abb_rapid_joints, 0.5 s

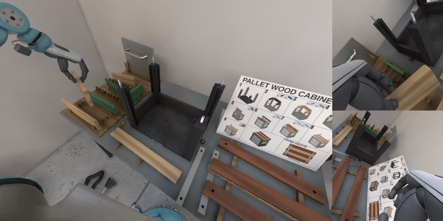R joints 96 94 -62 90 120 -90 -48, 399 -499 339, 0 0 -100, 64 76 0, 19, tips 17 23 106, 17 71 107, 6 44 74. L joints 65 87 -40 89 99 -81 -26, 451 521 265, -16 9 -98, -87 45 19, 9, tips 15 -35 124, 24 -58 126, 7 -59 125. Torso joints 239. Base. Head 20 49. Camera 170 27 562, 62 23 -75, 35 -94 0
T_ROB_R: MoveAbsJ [96.3,94.3,-62.0,90.2,119.6,-89.6,-47.7], vmax, fine, tool0;
T_ROB_R: g_MoveTo 19.3;
T_ROB_R: Set_thumb [16.5,22.8,106.3];
T_ROB_R: Set_index [16.8,70.7,107.5];
T_ROB_R: Set_middle [6.1,43.6,73.9];
T_ROB_L: MoveAbsJ [65.5,86.9,-40.1,89.3,98.8,-80.7,-25.5], vmax, fine, tool0;
T_ROB_L: g_MoveTo 8.9;
T_ROB_L: Set_thumb [15.0,-34.8,124.0];
T_ROB_L: Set_index [23.6,-58.3,125.6];
T_ROB_L: Set_middle [6.5,-59.1,125.2];
Set_torso [239.1];
Set_base [0.0,0.0,0.0];
Set_head [20.2,48.7];

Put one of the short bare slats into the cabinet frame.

T_ROB_R: MoveAbsJ [96.3,94.4,-62.0,90.2,119.6,-89.6,-47.7], vmax, fine, tool0;
T_ROB_R: g_MoveTo 19.8;
T_ROB_R: Set_thumb [16.5,22.8,106.2];
T_ROB_R: Set_index [16.8,70.9,107.9];
T_ROB_R: Set_middle [6.1,43.6,74.1];
T_ROB_L: MoveAbsJ [83.1,75.5,-39.8,96.7,99.8,-98.2,-19.9], vmax, fine, tool0;
T_ROB_L: g_MoveTo 0.0;
T_ROB_L: Set_thumb [17.2,-52.7,117.5];
T_ROB_L: Set_index [21.8,-48.3,121.9];
T_ROB_L: Set_middle [5.5,-51.0,121.0];
Set_base [0.3,0.0,0.0];
Set_head [20.1,48.7];
